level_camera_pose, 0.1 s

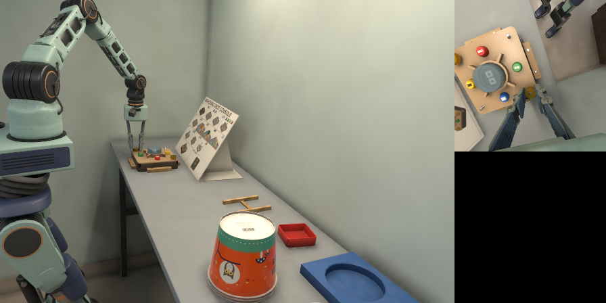R -367 480 1469, 0 100 0, -94 0 -33, 24. Base. Camera 543, 2 31 95, 100 -7 0
R408620617500600500406500467024 B500500500

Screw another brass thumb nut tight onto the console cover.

R409620618501600500402501481015
